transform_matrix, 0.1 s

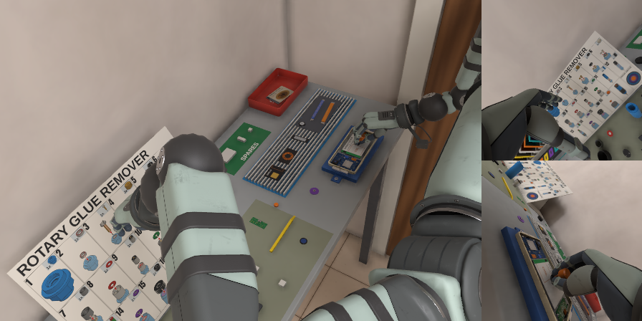R 363 -344 36, 43 12 -90, 81 40 44, 0, tips 13 37 103, 21 50 106, 4 43 103, -8 36 47. L 469 292 329, 0 0 -100, -100 0 0, 81, tips 13 10 103, 18 -89 104, 3 -89 105, -11 -90 102. Base. Camera 90 514 879, 45 -54 -71, -83 -54 -11
right matrix: -0.408 0.806 0.429 0.363 0.910 0.397 0.120 -0.344 -0.074 0.439 -0.895 0.036; gripper: 0.000; thumb: 0.013 0.037 0.103; index: 0.021 0.050 0.106; middle: 0.004 0.043 0.103; ring: -0.008 0.036 0.047
left matrix: 0.000 -1.000 -0.004 0.469 -1.000 0.000 0.002 0.292 -0.002 0.004 -1.000 0.329; gripper: 0.081; thumb: 0.013 0.010 0.103; index: 0.018 -0.089 0.104; middle: 0.003 -0.089 0.105; ring: -0.011 -0.090 0.102
base: 0.000 0.000 0.000

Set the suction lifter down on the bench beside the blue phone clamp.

right matrix: -0.410 0.818 0.402 0.362 0.909 0.400 0.115 -0.342 -0.067 0.413 -0.908 0.042; thumb: 0.014 0.048 0.099; index: 0.019 0.041 0.103; middle: 0.004 0.039 0.102
left matrix: 0.000 -1.000 -0.003 0.468 -1.000 0.000 0.002 0.292 -0.002 0.003 -1.000 0.330
